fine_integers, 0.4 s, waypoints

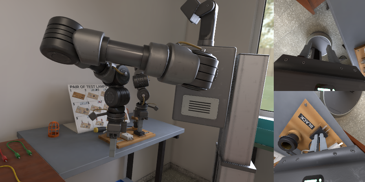R 345 -172 50, 0 0 -100, -57 82 0, 6. L 336 213 83, 0 0 -100, 35 -94 0, 50. Base. Camera 62 834 403, 30 -95 -12, -95 -31 9
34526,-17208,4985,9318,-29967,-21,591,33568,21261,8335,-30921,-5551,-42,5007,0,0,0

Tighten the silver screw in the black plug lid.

34530,-17190,4961,9354,-29962,4,2091,33582,21268,8322,-30923,-5547,-61,5007,1,0,-3
